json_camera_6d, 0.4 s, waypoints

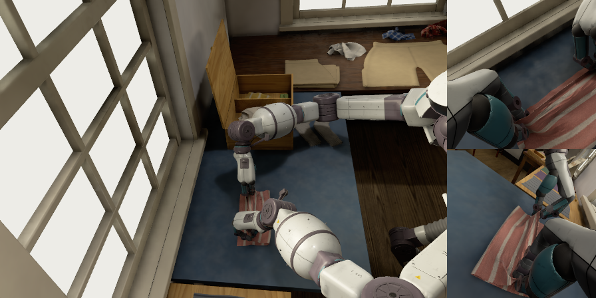R 109 170 1469, 13 74 67, -9 68 -73, 0, tips 18 47 153, 29 61 154, 5 59 154. L 96 306 1313, 15 63 76, 96 11 -27, 0, tips 21 -51 153, 36 -60 154, 6 -58 153. Base. Camera 1156, -11 -73 -67
{"right": {"position": [0.109, 0.170, 1.469], "rotation": [0.988, -0.035, -0.152, -0.088, 0.677, -0.731], "gripper": 0.000, "thumb": [0.018, 0.047, 0.153], "index": [0.029, 0.061, 0.154], "middle": [0.005, 0.059, 0.154]}, "left": {"position": [0.096, 0.306, 1.313], "rotation": [0.253, -0.768, 0.588, 0.956, 0.107, -0.273], "gripper": 0.000, "thumb": [0.021, -0.051, 0.153], "index": [0.036, -0.060, 0.154], "middle": [0.006, -0.058, 0.153]}, "base": [0.000, 0.000, 0.000]}

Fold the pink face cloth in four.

{"right": {"position": [0.109, 0.170, 1.474], "rotation": [0.988, -0.033, -0.152, -0.089, 0.678, -0.730], "gripper": 0.000, "thumb": [0.022, 0.040, 0.153], "index": [0.030, 0.076, 0.155], "middle": [0.005, 0.074, 0.155]}, "left": {"position": [0.093, 0.311, 1.316], "rotation": [0.260, -0.734, 0.627, 0.956, 0.105, -0.273], "gripper": 0.000, "thumb": [0.021, -0.041, 0.152], "index": [0.030, -0.075, 0.155], "middle": [0.006, -0.070, 0.153]}, "base": [0.000, 0.000, 0.000]}
